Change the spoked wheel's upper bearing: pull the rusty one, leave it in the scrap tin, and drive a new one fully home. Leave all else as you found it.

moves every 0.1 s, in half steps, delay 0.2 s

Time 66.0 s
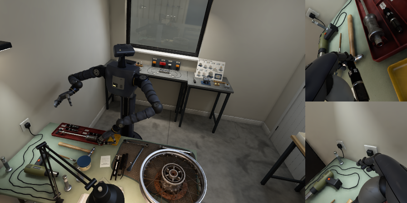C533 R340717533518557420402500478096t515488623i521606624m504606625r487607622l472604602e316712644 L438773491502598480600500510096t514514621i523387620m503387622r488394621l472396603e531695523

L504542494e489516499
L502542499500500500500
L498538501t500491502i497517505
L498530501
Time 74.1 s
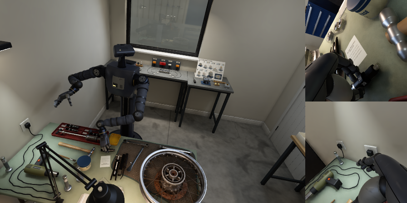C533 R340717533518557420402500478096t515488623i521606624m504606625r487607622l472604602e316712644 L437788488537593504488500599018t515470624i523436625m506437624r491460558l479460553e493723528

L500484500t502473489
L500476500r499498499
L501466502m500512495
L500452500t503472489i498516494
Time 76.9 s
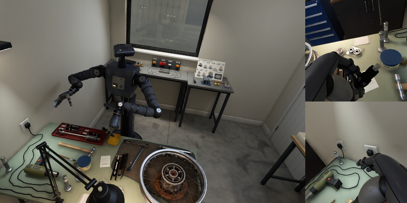C533 R340717533518557420403500478096t515488623i521606624m504606625r487607622l472604602e316712644 L442735489460591490483503598017t515470624i524437625m506437624r490458556l478459551e532712530

L516468505490498558500
L515470506490498558500
L512474504492498551500
L509478503493498542500e529508543
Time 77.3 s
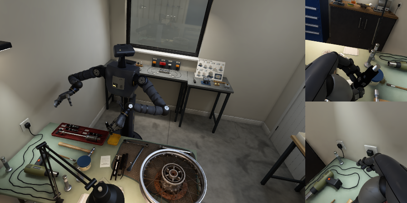C533 R340717533518557420403500478096t515488623i521606624m504606625r487607622l472604602e316712644 L444727490425564484480502598017t514470624i524437625m506437624r490458556l478459551e549714544

L504484501496498531500e516508530
L503490501498498520500t505469486i497516494m500515493
hold
L500498500499500503500
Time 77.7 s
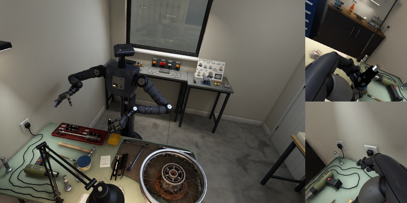C533 R340717533518557420403500478096t515488623i521606624m504606625r487607622l472604602e316712644 L445722490410540480478500598017t514470624i524437625m506437624r490458556l478459551e556716554

hold
hold
hold
B496500506
B490500515
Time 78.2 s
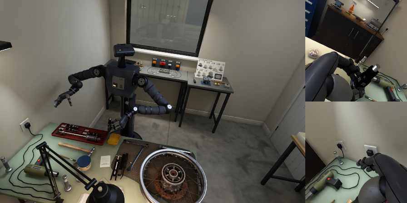C533 R340717533518557420402500478096t515488623i521606624m504606625r487607622l472604602e316712644 L445722490409537480478500598017t515469624i524437625m507437624r490458556l478459551e556717555

L503498503 B483500526
R504496505 L506496506 B476499536
B469499547
R503498503 B463498554
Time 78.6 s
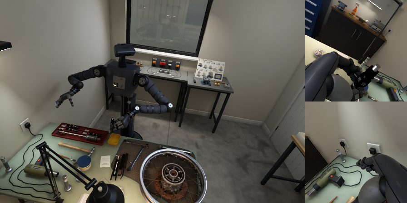C533 R344717532522557421403500474096t515488623i521606624m504606625r487607622l472604602e317712642 L452722493410537476474500597017t515469624i524437625m507437624r490458556l478459551e560717564

R503498501 L501498504 B458498561
L501498504t506469487i497516495m498515493 B455497566
L501496504 B452497571
B449496574
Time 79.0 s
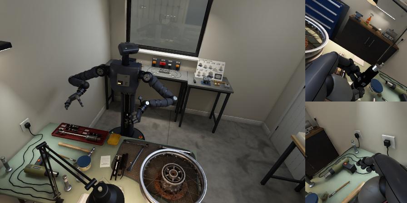C533 R366717532534557426409500458096t515488623i521606624m504606625r487607622l472604602e320713636 L478722512415537462459500591017t515469624i524437625m507437624r490458556l478459551e573717599

B447496576
L499498503 B447496577
B448496575
B449496573
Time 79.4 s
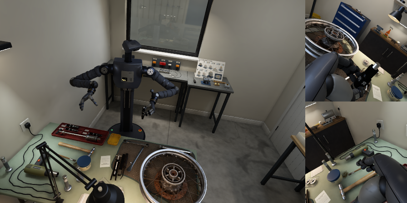C533 R391717537548557434419500441096t515488623i521606624m504606625r487607622l472604602e327713628 L506722539425537446441500581017t516469624i524436625m506438624r490458556l478459551e582717651

B452497569
B456497564
B460497558
B465498550
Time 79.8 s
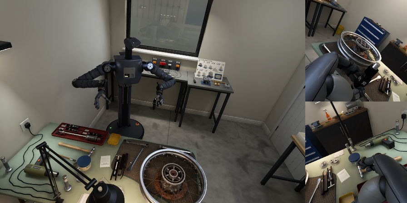C533 R422717551564557449437500422096t515488623i521606624m504606625r487607622l472604602e335713622 L532722583441537428422500563017t516469624i524436625m506438624r490458556l478459551e578717703

B471498540
R497502497 L499500496 B478499532
L498500494 B485499522
B492499512
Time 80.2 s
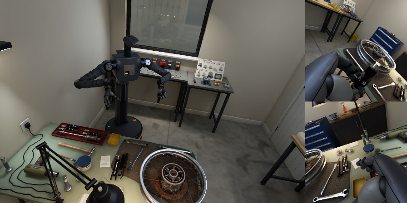C533 R438717563571557459451500413096t515488623i521606624m504606625r487607622l472604602e341713620 L541722613454537419413500550017t516469624i524436625m506438624r490458556l478459551e568717738

R499502496 B498499507
B505499510
L499500498 B512499520
R504500499 L502500499 B518500532
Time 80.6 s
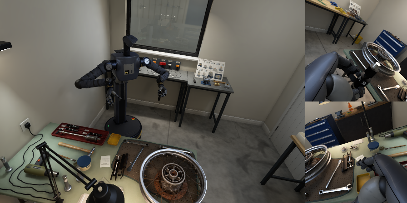C533 R442717567573557463454500411096t515488623i521606624m504606625r487607622l472604602e342712620 L543722620457537418411500546017t516469624i524436625m506438624r490458556l478459551e564717747

Lt503469487 B523500542
B528501550
L503500501 B533501559
R502500499 B538502567
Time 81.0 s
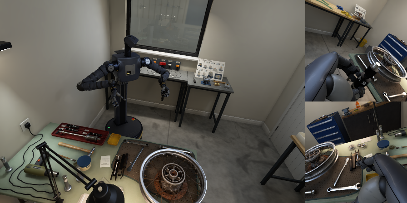C533 R456717561576557468461500408096t515488623i521606624m504606625r487607622l472604602e353712607 L553722622464537415408500539017t516469624i524436625m506438624r490458556l478459551e565717750

B541503572
B544503577
R503500503 L503500503 B547504579
B549504582
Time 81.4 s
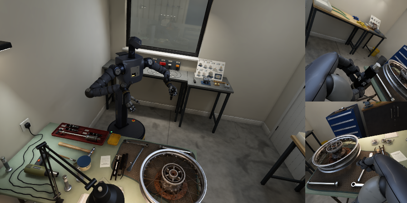C533 R494717554580557483479500402096t515488623i521606624m504606625r487607622l472604602e384712580 L578722632480537409402500522017t515469624i524436625m506438624r490458556l478459551e566717760

R503500501 B549504583
B549505582
B548505580
B547504575
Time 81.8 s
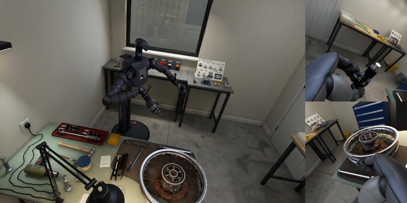C533 R544717556582557502503500400096t515488623i521606624m504606625r487607622l472604602e431713555 L606722652502537407400500498017t515469624i524436625m506438624r490458556l478459551e564717773

B545504570
B542504566
B538503560
R496498501 L498498501 B533503551
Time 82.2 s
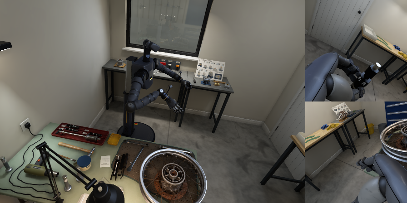C533 R591717569579557522526500404096t515488623i521606624m504606625r487607622l472604602e482713541 L629722677524537410403500474017t515469624i524436625m506438624r490458556l478459551e559717785

B528503544
L496496499 B523502535
R495498497 B517502524
L497496497 B511502516
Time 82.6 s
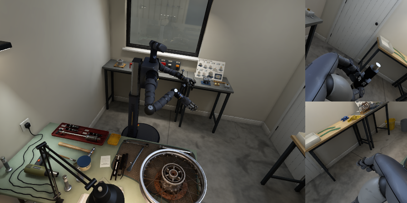C533 R623717586574558535543500410096t515488623i521606624m504606625r487607622l472604602e520713539 L642722699539537416409500458017t515469624i524436625m506438624r490458556l478459551e553717793

R494498496 L496496495 B506502508
B503501500
R496498499 B505501493
B511501486
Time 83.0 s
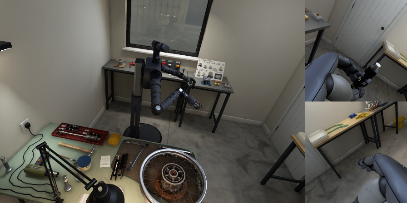C533 R632717592572558539547500412096t515488623i521606624m504606625r487607622l472604602e532712540 L646722705544537418412500453017t515469624i524436625m506438624r490458556l478459551e553717795

B517501476
B521501465
R503502497 L505502496 B526500455
B531500446
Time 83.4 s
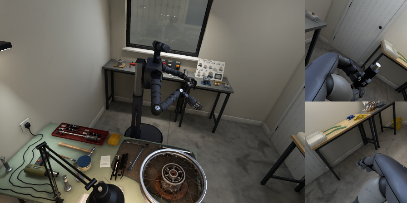C533 R633717588573557536545500410096t515488623i521606624m504606625r487607622l472604602e532712539 L650722701541537417410500456017t515469624i524436625m506438624r490458556l478459551e561717793

B535499439
B539498432
R499502498 B543497426
B546496423
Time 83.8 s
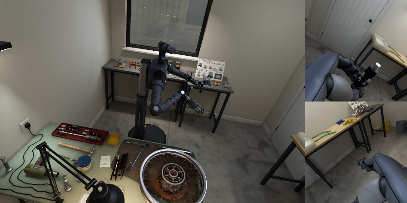C533 R635717571577557527533500406096t515488623i521606624m504606625r487607622l472604602e528712536 L666722681530537412405500467017t515469624i524436625m506438624r490458556l478459551e589717784

L499498496 B549496420
B552495418
B554495416
B555494415
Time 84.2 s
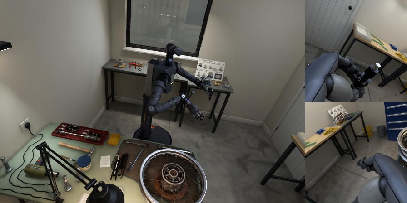C533 R631717545581557510512500401096t515488623i521606624m504606625r487607622l472604602e518711533 L685722645511537408401500488017t515469624i524436625m506438624r490458556l478459551e632717762

B556494415
B557494416
B557494418
B556494420
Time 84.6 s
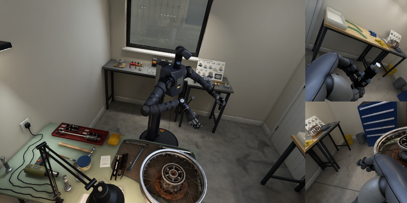C533 R619717515581557489486500401096t515488623i521606624m504606625r487607622l472604602e507711532 L697722598487537408401500514017t515469624i524436625m506438624r490458556l478459551e675717725

B554494423
B553495426
B551495430
B548495433
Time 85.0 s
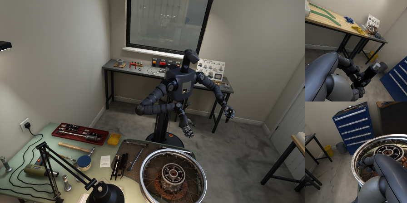C533 R600717488576557469461500408096t515488623i521606624m504606625r487607622l472604602e496711534 L697722549464537415408500539017t515469624i524436625m506437624r490458556l478459551e708717677

B545496437
R498498501 B542496443
B538496447
B534497453
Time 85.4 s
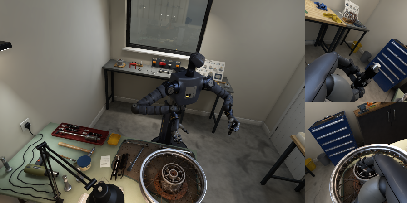C533 R579717470567557453442500418096t515488623i521606624m504606625r487607622l472604602e488711537 L687722508446537425419500558017t515469624i524436625m506438624r490458556l478459551e726718630

L499498504 B530497462
R501498504 B525498469
L501496504 B520498477
B515498484
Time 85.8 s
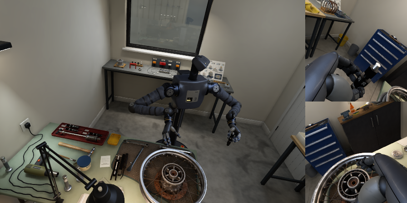C533 R561717459558557442430500429096t515488623i521606624m504606625r487607622l472604602e482711541 L674722479434537434429500571017t515469624i524436625m506438624r490458556l478459551e732717594

R501498502 L503496503 B510498489
B505499496
L501498504
R501498504
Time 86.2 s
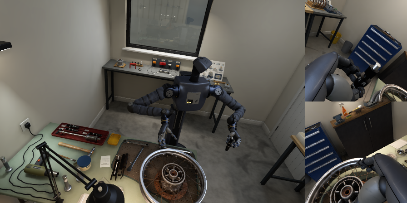C533 R554717455554557439425500434096t515488623i521606624m504606625r487607622l472604602e480712541 L668722468430537439434500575017t515469624i524436625m506438624r490458556l478459551e734717579

hold
hold
hold
hold
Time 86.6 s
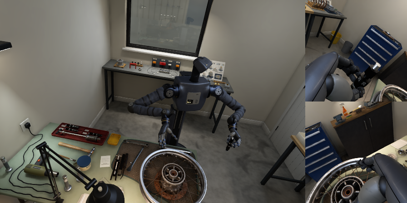C533 R555717455555557439425500433096t515488623i521606624m504606625r487607622l472604602e481712540 L669722469431537438434500575017t515469624i524436625m506438624r490458556l478459551e734717579

hold
hold
hold
B500500500
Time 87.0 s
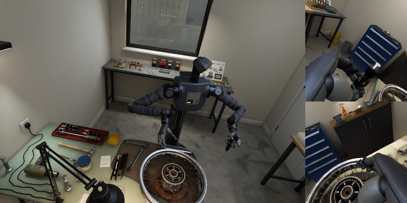C533 R554717455554557439425500434096t515488623i521606624m504606625r487607622l472604602e481712541 L668722468430537439434500575017t515469624i524436625m506438624r490458556l478459551e734717579

B500500495
B500500483
B500500472
R496500501 B500500473
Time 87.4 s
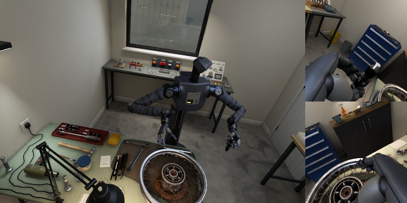C533 R553717456554557438424500435096t515488623i521606624m504606625r487607622l472604602e480712541 L667722467430537439435500576017t515469624i524436625m506437624r490458556l478459551e734717578

B500500486
R502500499
hold
hold
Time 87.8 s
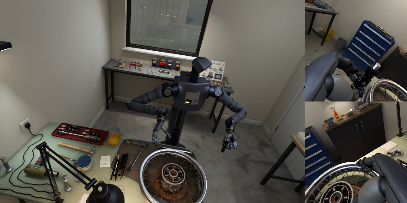C533 R544717459550557435420500439096t515488623i521606624m504606625r487607622l472604602e477712550 L658722463426538444440500580017t515469624i524436625m506438624r490458556l478459551e732717569

hold
hold
hold
Rr500499500
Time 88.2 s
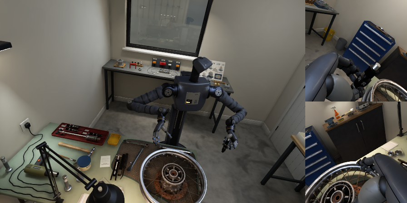C533 R545717459550557435421500439096t515488623i521606624m504606625r487607622l472604602e477712549 L659722464426537444439500580017t515469624i524436625m506438624r490458556l478459551e732717569

Ri501500500m501500500r500480501l501492504
Ri502500500m502500500r501448487l503463506
Rr502437457l507439486
Ri502500500r502457447l506445457
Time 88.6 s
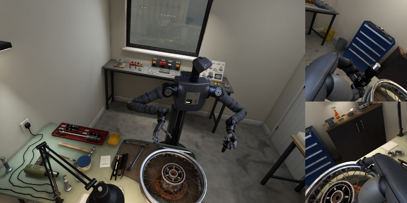C533 R545717459550557435421500439096t515488623i522606624m504606625r487595623l472600605e477712549 L659722464426537444439500580017t515469624i524436625m506438624r490458556l478459551e732717569

Rr502485460l505472453
Rr501498486l501496471
Rr500500498l500501491
Rr500500498l500501497 L498498501
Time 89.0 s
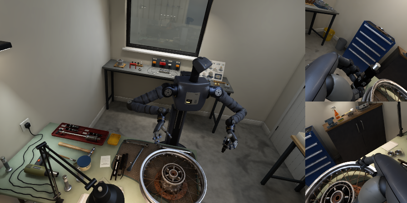C533 R545717459550557435421500439096t515488623i524605624m506606625r490540570l479538565e477712549 L659722464426537444439500580017t515469624i524436625m506438624r490458556l478459551e732717569

Rr500500498 L488500496
Rr500500498l500500499 L475500489500502500500
Rr500500498 L456502481500506500500
L436504473500508500500
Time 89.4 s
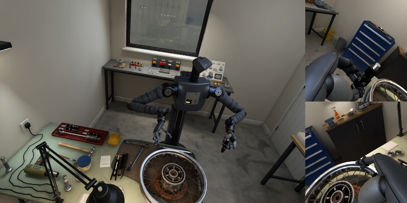C533 R545717459550557435421500439096t515488623i524605624m506606625r490540568l479539560e477712549 L657722463426537444440500580017t515469624i524436625m506438624r490458556l478459551e732718568

L418504464500508500500e450538432
L408504459500510500500
L404504458500512500500
L402504459500510500500
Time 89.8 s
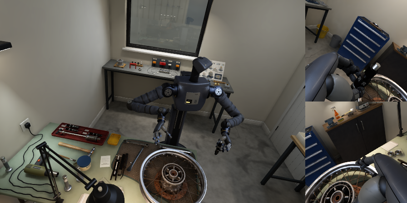C533 R545717459550557435421500439096t515488623i524605624m506606625r490540566l479539560e477712549 L642723456423537449445500583017t515469624i524436625m506437624r490458556l478459551e723725557

L402504459500510500500e428518429
L402504459500510500500e431508432
L404504458500510500500e427504438
L403504456500510500500e424502443
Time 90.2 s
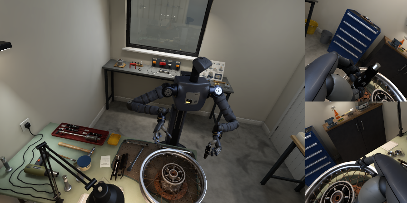C533 R545717459550557435421500439096t515488623i524605624m506606625r490540566l479539560e478712549 L620724447419537455452500588017t515469624i524436625m506437624r490458556l478459551e708732541

L403504456500512500500e425496445
L404506458500512500500e424490447
L404506458500510500500e421484452
L404506458500510500500e420480455
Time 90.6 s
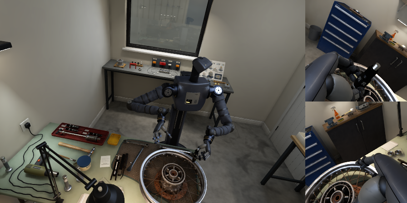C533 R545717459550557435421500439096t515488623i524605624m506606625r490540566l479539560e478712549 L598726437415538463460500592017t515469624i524436625m506437624r490458556l478459551e691732528

L409506461500510500500e422476461
L418510462500508500500e426476468
L437516470501506502500e440480478
L455524479501504502500e459482484
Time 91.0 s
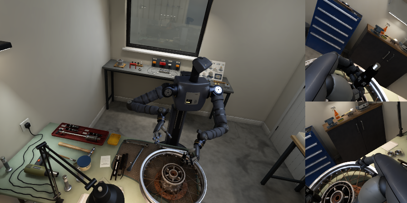C533 R545717459550557435421500439096t515488623i524605624m506606625r490540566l479539560e478712549 L576727429412538470468500595017t515469624i524436625m506437624r490458556l478459551e673727518

L477532489e480488490
L494536496500500500500e494494496
L500536500e500498500
L502530499e499502503
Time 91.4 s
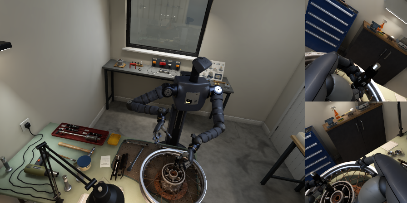C533 R545717459550557435421500439096t515488623i524605624m506606625r490540566l479539560e477712549 L567734425412538472470500595017t515469624i524436625m506437624r490458556l478459551e663723514

L501522502e499504503
L501512502e502500499
L502504499
L502500499
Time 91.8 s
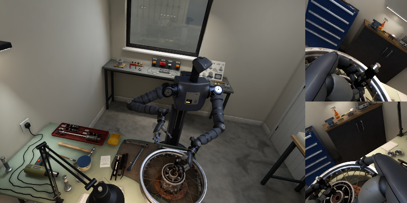C533 R545717459550557435421500439096t515488623i524605624m506606625r490540566l479539560e478712550 L567740425411538473470500596017t515469624i524436625m506437624r490458556l478459551e663723514

hold
hold
L501500502
L501502504502500499500
L504504505
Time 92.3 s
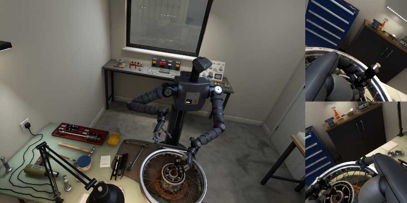C533 R545717459550557435421500439096t515488623i524605624m506606625r490540566l479539560e477712549 L567740424412538472470500595017t515469624i524436625m506437624r490458556l478459551e663723514

L504506505504500499500
L502508506
L502508506502500499500
L501510504502500499500
